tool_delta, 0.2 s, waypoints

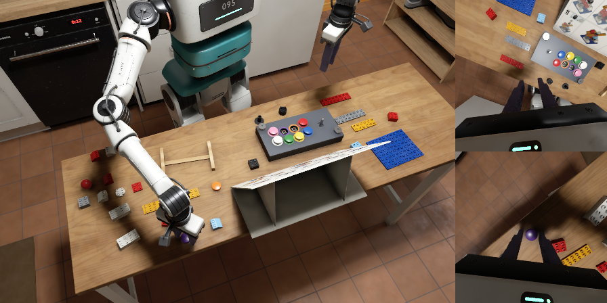R -136 1027 367, 0 100 0, -89 0 46, 43. L 336 814 903, 0 100 0, -61 0 -80, 37. Base. Camera 1046, -1 83 55, 100 1 0

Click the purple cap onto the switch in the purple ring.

R500500500500500500460 B500500500
